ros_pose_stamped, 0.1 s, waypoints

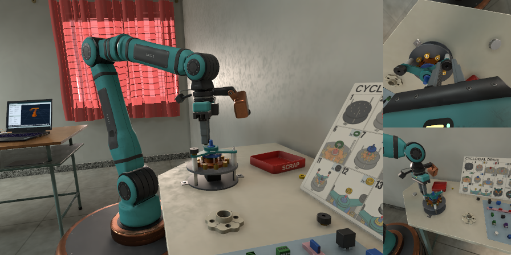R 385 -169 113, 0 0 -100, 6 100 0, 24. Camera 490 -923 282, -19 97 -17, 98 18 -6
pose: {position: {x: 0.3855, y: -0.1686, z: 0.1126}, orientation: {x: 0.028, y: 1.000, z: -0.001, w: 0.000}}
gripper: {position: 0.0237}

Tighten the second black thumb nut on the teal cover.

pose: {position: {x: 0.3859, y: -0.1683, z: 0.1128}, orientation: {x: 0.432, y: 0.902, z: -0.002, w: -0.001}}
gripper: {position: 0.0000}
